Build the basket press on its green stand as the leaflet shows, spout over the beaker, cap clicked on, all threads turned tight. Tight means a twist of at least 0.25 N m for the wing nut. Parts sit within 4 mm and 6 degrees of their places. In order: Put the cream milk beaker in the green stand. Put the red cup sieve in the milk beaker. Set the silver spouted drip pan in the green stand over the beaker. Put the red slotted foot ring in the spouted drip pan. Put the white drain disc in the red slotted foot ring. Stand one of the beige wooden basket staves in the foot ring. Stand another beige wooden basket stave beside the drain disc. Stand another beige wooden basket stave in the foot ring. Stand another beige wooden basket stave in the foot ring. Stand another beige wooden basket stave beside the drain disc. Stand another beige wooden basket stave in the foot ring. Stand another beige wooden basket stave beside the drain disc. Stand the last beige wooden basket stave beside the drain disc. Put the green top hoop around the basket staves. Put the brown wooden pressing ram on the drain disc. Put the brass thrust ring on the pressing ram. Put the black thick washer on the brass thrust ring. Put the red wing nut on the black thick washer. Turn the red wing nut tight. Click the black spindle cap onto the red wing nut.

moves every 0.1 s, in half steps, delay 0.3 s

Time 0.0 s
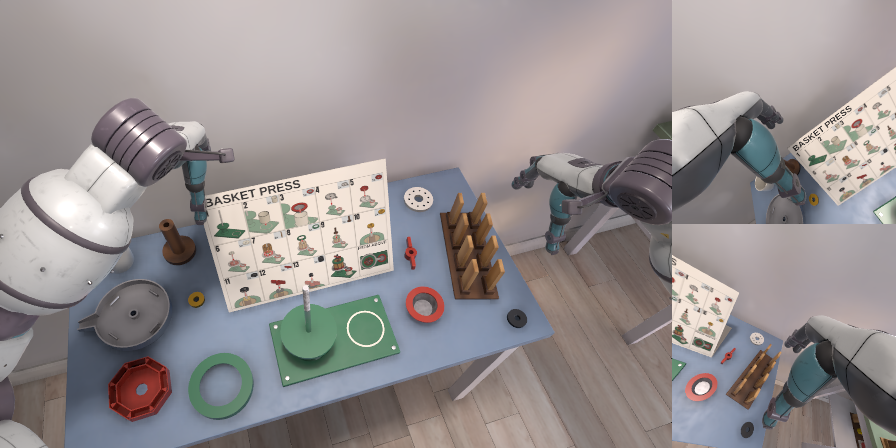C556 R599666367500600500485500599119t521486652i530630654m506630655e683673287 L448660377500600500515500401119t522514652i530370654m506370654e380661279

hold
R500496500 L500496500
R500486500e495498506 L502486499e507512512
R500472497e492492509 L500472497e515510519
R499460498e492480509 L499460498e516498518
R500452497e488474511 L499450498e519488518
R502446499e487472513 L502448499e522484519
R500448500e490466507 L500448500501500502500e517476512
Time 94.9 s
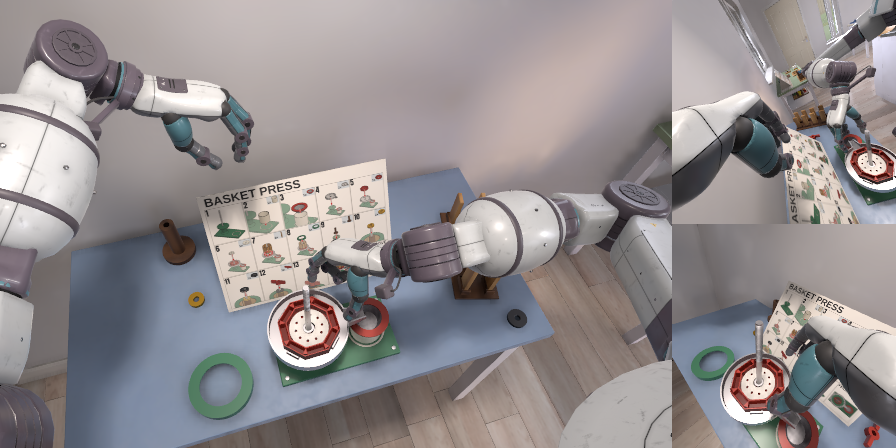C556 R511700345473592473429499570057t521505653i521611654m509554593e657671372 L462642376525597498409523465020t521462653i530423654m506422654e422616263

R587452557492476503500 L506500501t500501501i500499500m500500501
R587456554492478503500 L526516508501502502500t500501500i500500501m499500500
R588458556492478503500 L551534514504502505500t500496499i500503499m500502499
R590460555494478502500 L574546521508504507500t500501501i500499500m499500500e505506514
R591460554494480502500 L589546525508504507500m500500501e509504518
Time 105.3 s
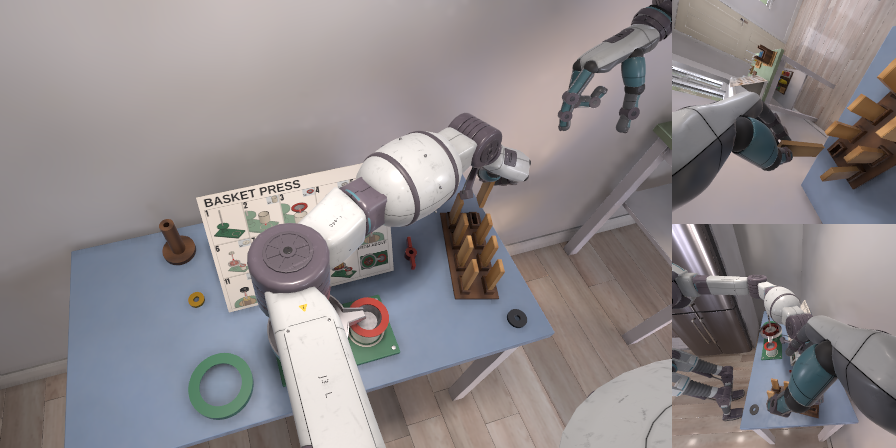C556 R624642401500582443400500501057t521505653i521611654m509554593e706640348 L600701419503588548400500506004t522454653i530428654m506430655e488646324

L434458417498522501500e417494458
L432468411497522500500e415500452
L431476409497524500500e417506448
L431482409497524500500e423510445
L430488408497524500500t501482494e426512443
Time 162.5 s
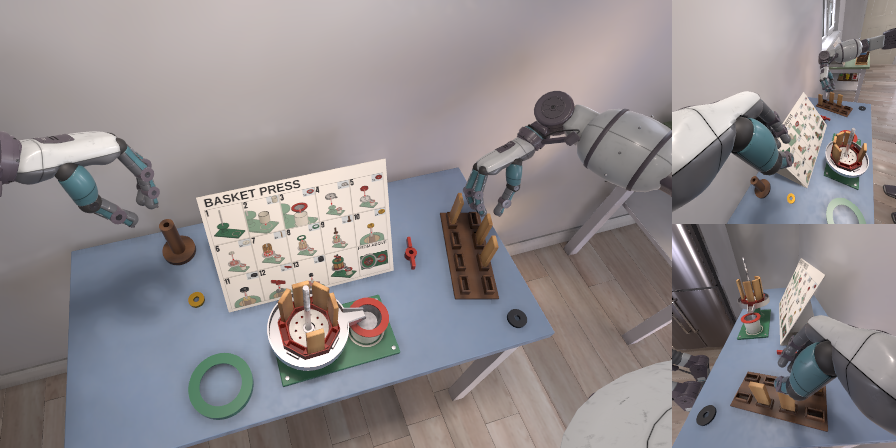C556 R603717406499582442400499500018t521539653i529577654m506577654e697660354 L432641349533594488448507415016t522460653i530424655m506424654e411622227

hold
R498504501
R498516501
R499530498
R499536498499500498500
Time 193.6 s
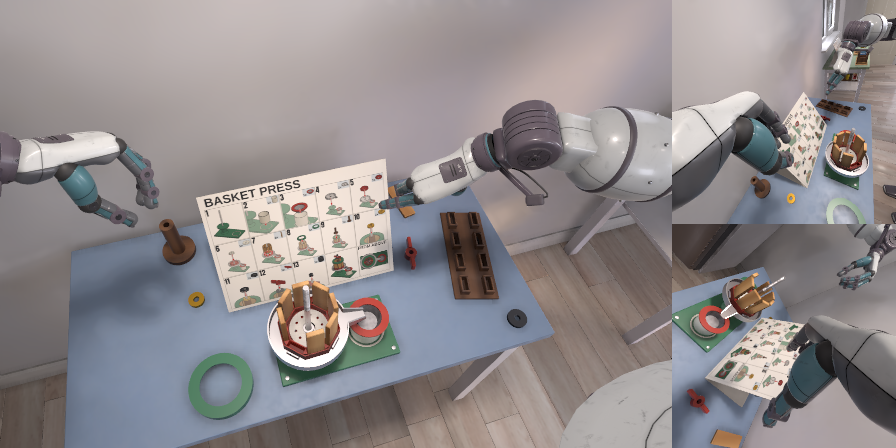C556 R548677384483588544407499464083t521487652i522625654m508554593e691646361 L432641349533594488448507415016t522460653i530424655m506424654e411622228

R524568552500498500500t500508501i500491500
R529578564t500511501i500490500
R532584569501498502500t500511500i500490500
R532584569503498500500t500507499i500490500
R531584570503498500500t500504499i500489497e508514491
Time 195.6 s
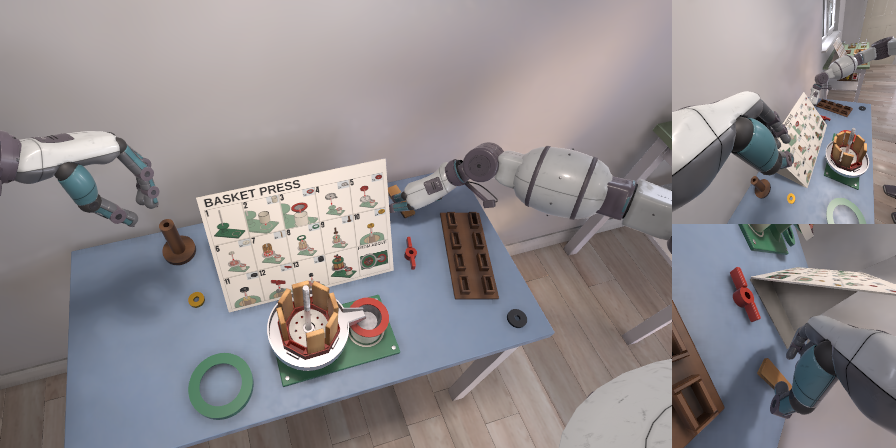C556 R558746432478587545410499457029t524523635i525590635m508554592e682671361 L432641349533594488448507415016t522460653i530424655m506424654e411622228

R499538498500498500500
R499542498
R500534500
R501520502
R500506500
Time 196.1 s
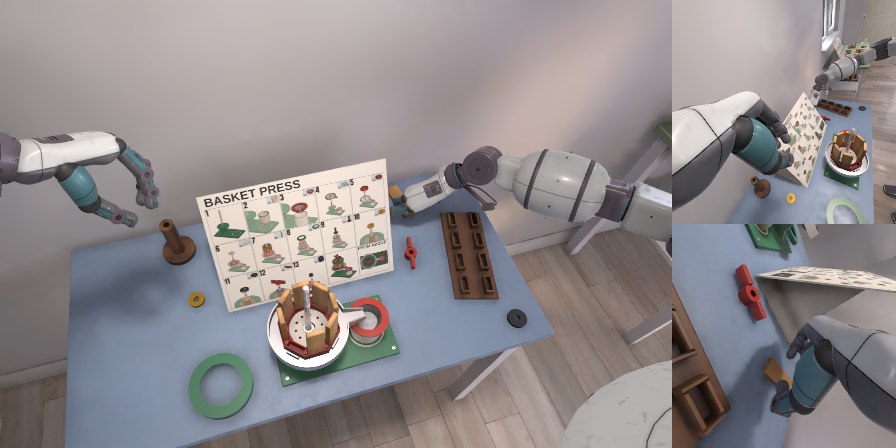C556 R558751432478587545410500456027t524525633i525591635m508554593e681674360 L432641349533594488448507415016t522460653i530424655m506424654e411622228

hold
hold
R500504500t500502500i500498500
R500506500t500505500i500495500
hold
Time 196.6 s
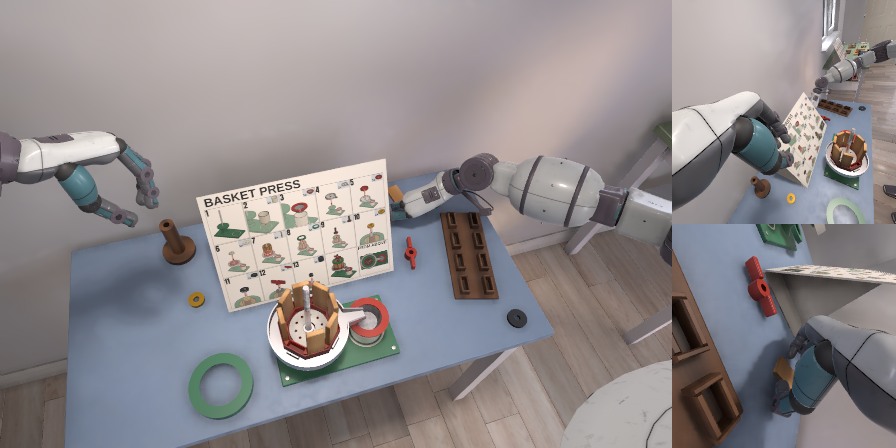C556 R558755432478587545410500456027t524525633i525591635m508554593e680675360 L432641349533594488448507415016t522460653i530424655m506424654e411622228

R500502500t500504500i500495500
Ri500495500
Rt500502500
R500502500t500502500i500495500
Rt500501500i500500501
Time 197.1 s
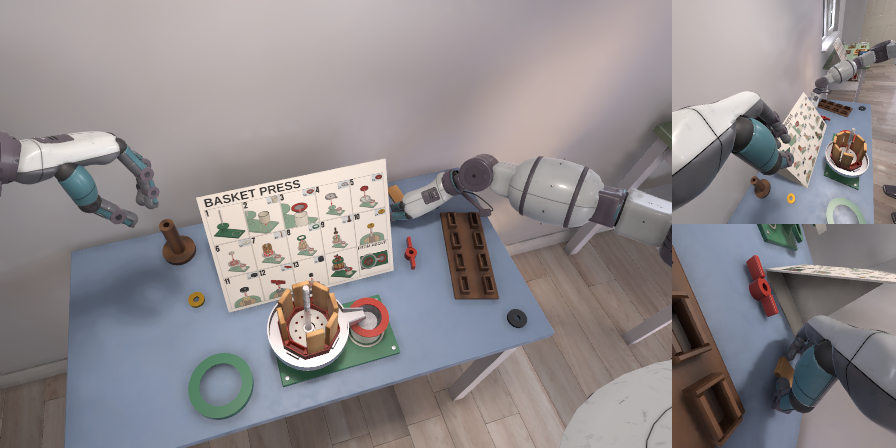C556 R558755432478587545410500456019t524530633i525586635m508554593e680675360 L432641349533594488448507415016t522460653i530424655m506424654e411622228

Rt500501499i500498499m500500499
Rt501505498i501495498m500499496
Rt501507497i501492496
Rt501505498i501494498m500500496
Rt501506498i501493498m500500496
Rm501500496
Rt501508498i502491498m501500496
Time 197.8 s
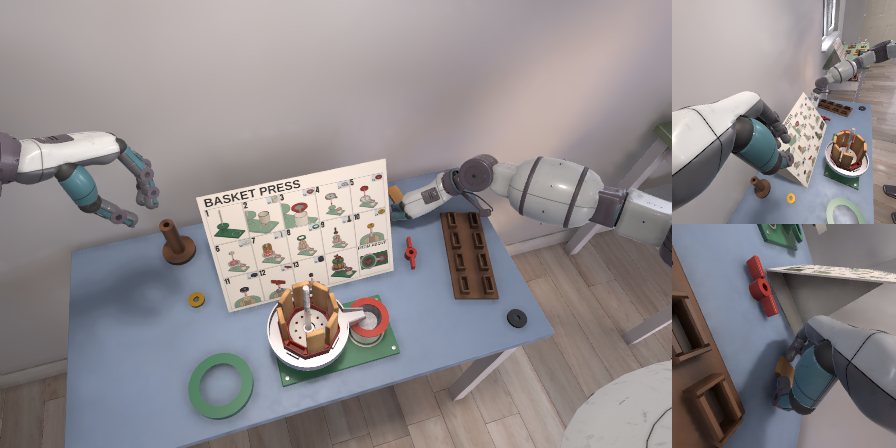C556 R558756432478587545410500456015t524533633i526582634m508554590e680675360 L432641349533594488448507415016t522460653i530424655m506424654e411622228

R500500500m500500496
R500494500
R500486500i501491497m500500496
R500472500t500507497i500493497
R502462499497502500500t500504498i500495498m500501497
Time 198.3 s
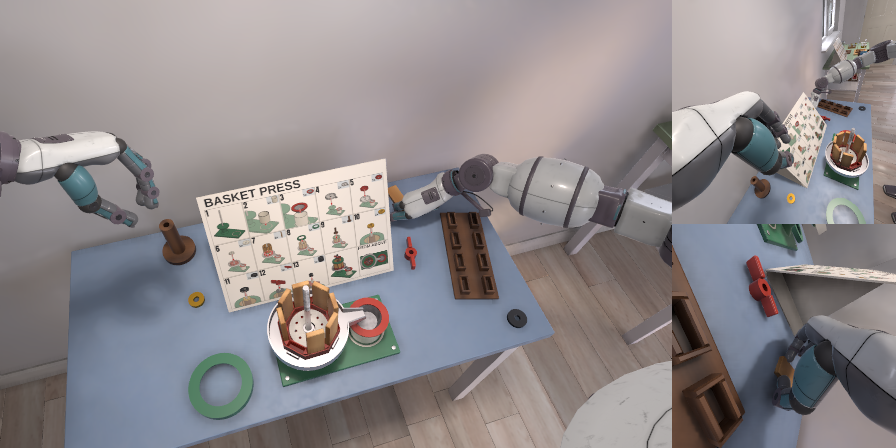C556 R558755432478587545410500456014t524533633i527582635m509554583e680675360 L432641349533594488448507415016t522460653i530424655m506424654e411622228

R506458495489506496500t500503498i500496498e508470507
R512456489481510492500i501496499m500502499
R516448478469518489500
R519440465458524484500t501504498i501495498
R516434455451526485500t501505498i501494498
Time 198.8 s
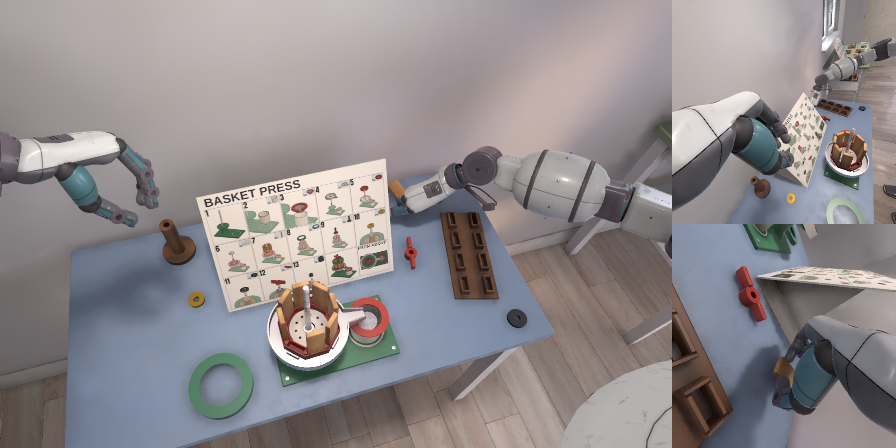C556 R559747431481589541409500459015t524533634i526582635m509555579e682669361 L432641349533594488448507415016t522460653i530424655m506424654e411622228

R510436444446526486500t501506497i501493497
R505444438446528488500t500507497i501492497e497472510
R501450432444528490500t500508497
R497458427442528494500
R495466424443528498500
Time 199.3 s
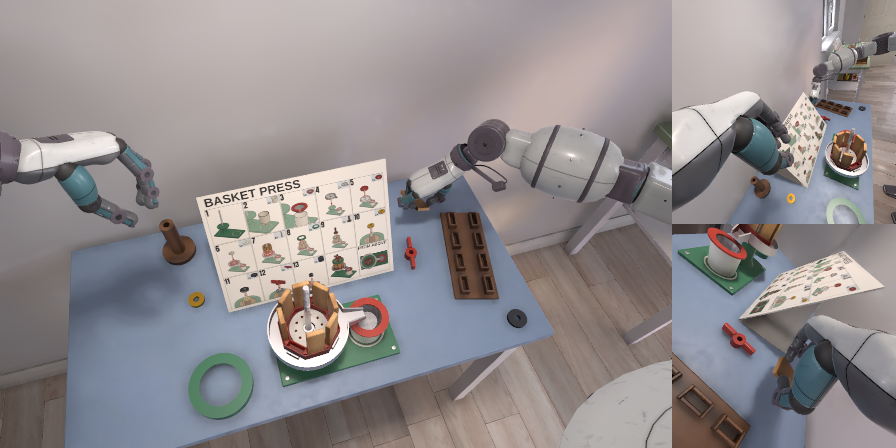C556 R564732418498600505402499480015t525533633i526581635m509556579e683661363 L432641349533594488448507415016t522460653i530424655m506424654e411622228

R493476422443528501500
R492484420442528504500
R491494419442528507500e527510479
R492502418443528508500e532510476
R492514420446528511500
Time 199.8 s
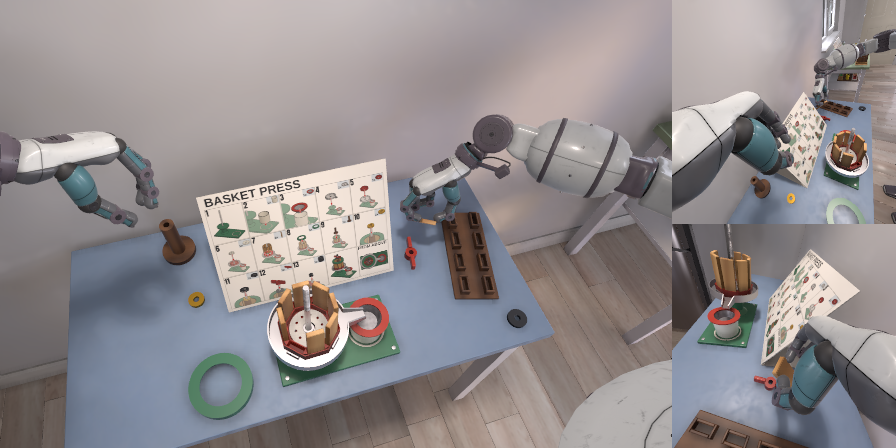C556 R563722396497590457400500506015t525533634i526581635m509556579e686661361 L432641349533594488448507415016t522460653i530424655m506424654e411622228

R493526425448528514500
R497532440457524513500
R500532457467518513500
R500522477480510507500t499507497i501493497
R501510492t499506497i501494498
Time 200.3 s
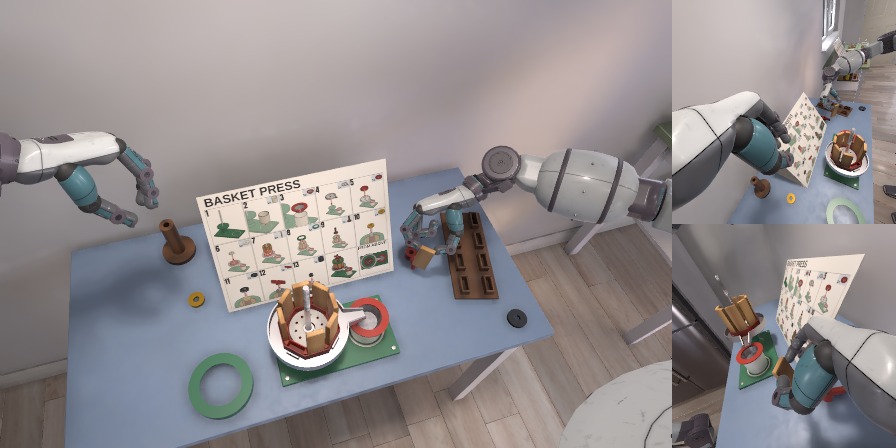C556 R560723375476560424405501531015t525533634i526581635m509556579e694666354 L432641349533594488448507415016t522460653i530424655m506424654e411622228

R499500498498502501500t499505497i501495498
Rt500503498i501497499
hold
R501500502502498499500
R500502503502492496500
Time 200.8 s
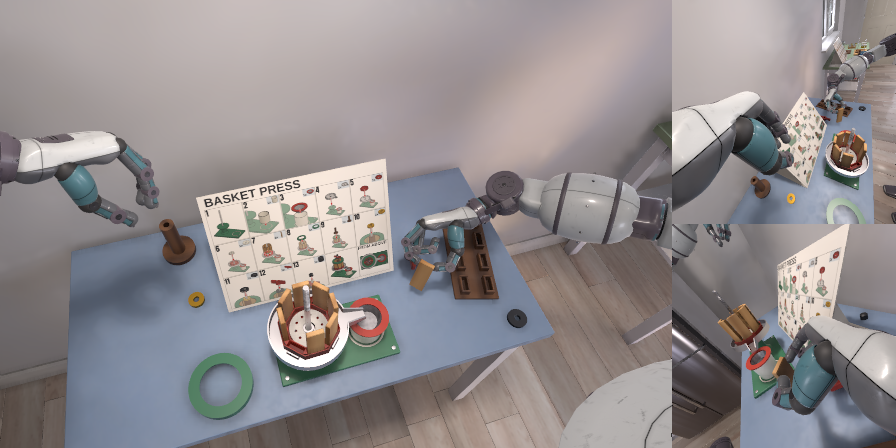C556 R560726370468550419407500537015t524533634i526581635m509556579e696669352 L432641349533594488448507415016t522460653i530424655m506424654e411622228

R497500502502484493500
R496500501504482492500
R498502501504484492500i500496498
R500502503504488495500
R500504500502492496500i500496499
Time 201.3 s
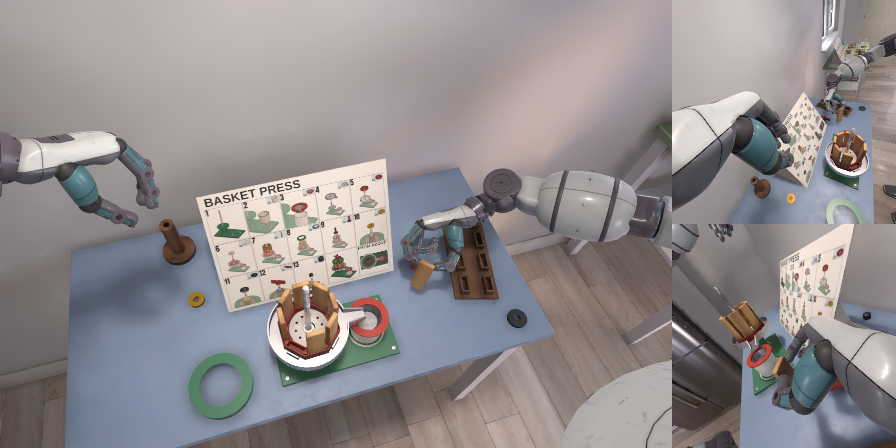C556 R560727370476552418405503530015t524533633i526582635m509556579e692669355 L432641349533594488448507415016t522460653i530424655m506424654e411622228

R500504500502496499500
hold
hold
hold
R500502500
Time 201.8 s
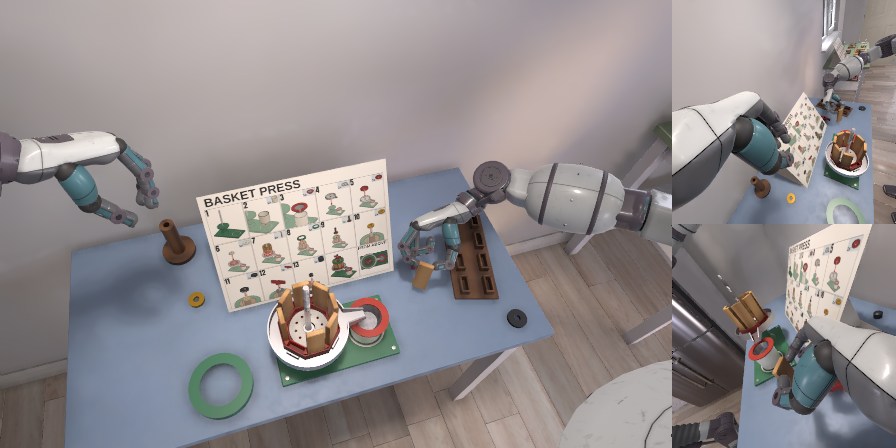C556 R560728370484555418403505522015t525533633i526582635m509556579e689670357 L432641349533594488448507415016t522460653i530424655m506424654e411622228

R501504502498500501500
R501510502
R500516500
R499520498e494504502
R499522498e494504502
R500522500e496506501
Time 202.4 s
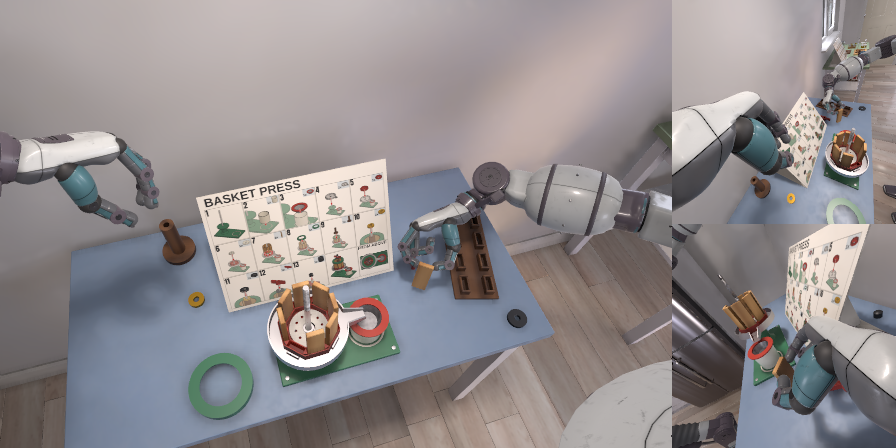C556 R560729371484554417403505522015t525533633i526582635m509556579e688671356 L432641349533594488448507415016t522460653i530424655m506424654e411622228

R500522500e494512499
R500514500501500502500e497506500
hold
hold
Rt499503498i501495498
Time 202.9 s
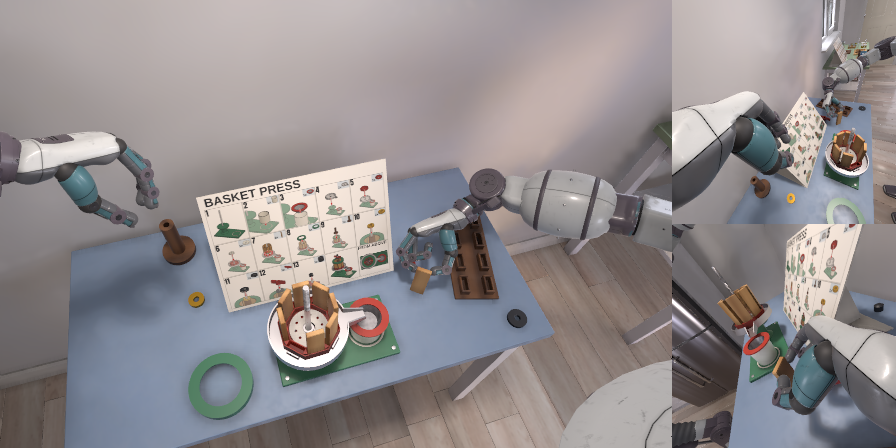C556 R560735370484554417403504522015t525533633i526582635m509556579e687672357 L432641349533594488448507415016t522460653i530424655m506424654e411622228

Rt499502499i501497499
Rt500501500i500499500
Rt500499500i500501500
hold
Rt500499500i500501500
Rt500498500i500502500
Rt500496500i499504500m500500501
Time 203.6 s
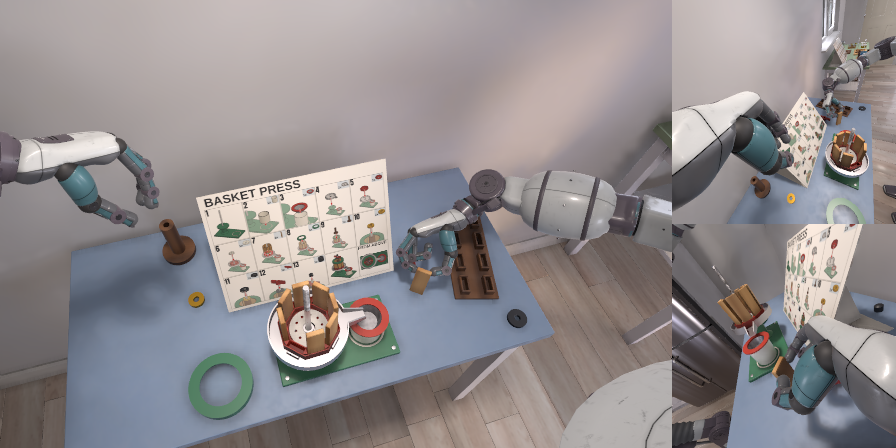C556 R560735370483554418403504522016t525533634i526582635m509556579e687672357 L432641349533594488448507415016t522460653i530424655m506424654e411622228

Rt500493501i499507500m500499506
Ri499507500m500498509
Rt499496500m500498509
Rm500500507
Rm500500505
